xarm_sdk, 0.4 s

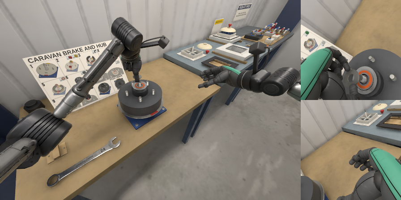R 560 -221 208, 31 75 -58, 92 -39 -1, 75, tips 15 2 125, 21 91 125, 4 92 126, -12 92 122, -28 93 108. L 583 57 203, -1 0 -100, -99 -12 1, 18, tips 17 -24 107, 17 -69 108, 6 -44 63, -10 -43 57, -22 -42 51. Base. Head 0 36. Camera 150 -1 484, 72 0 -69, 0 -100 0
right.set_servo_cartesian([560.4, -220.6, 207.9, -179.0, -54.6, 66.3])
right.set_gripper_position(660)
right.move_thumb(15.1, 2.1, 124.8)
right.move_index(21.2, 91.3, 125.4)
right.move_middle(4.3, 91.9, 125.6)
right.move_ring(-12.3, 92.2, 121.7)
right.move_little(-27.8, 93.1, 107.8)
left.set_servo_cartesian([583.4, 56.7, 202.9, 179.3, 0.4, -83.0])
left.set_gripper_position(158)
left.move_thumb(17.3, -23.7, 106.6)
left.move_index(17.3, -68.6, 108.1)
left.move_middle(6.0, -44.4, 63.1)
left.move_ring(-10.5, -42.7, 56.8)
left.move_little(-21.9, -42.0, 51.5)
base.move(0.0, 0.0, 0.0)
head.move(-0.1, 35.5)

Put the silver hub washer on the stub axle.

right.set_servo_cartesian([560.2, -220.2, 208.0, -179.0, -54.6, 66.3])
right.move_thumb(15.2, 2.2, 124.8)
right.move_index(21.5, 91.8, 125.4)
right.move_middle(4.3, 91.8, 125.6)
right.move_ring(-12.4, 92.6, 121.7)
right.move_little(-27.9, 93.2, 108.1)
left.set_servo_cartesian([589.9, 50.0, 188.1, 179.7, -0.1, -82.1])
left.set_gripper_position(26)
left.move_thumb(17.3, -27.6, 104.7)
left.move_index(18.0, -62.1, 105.6)
left.move_middle(6.0, -44.4, 63.0)
left.move_ring(-10.2, -42.6, 57.3)
left.move_little(-21.4, -41.6, 51.9)
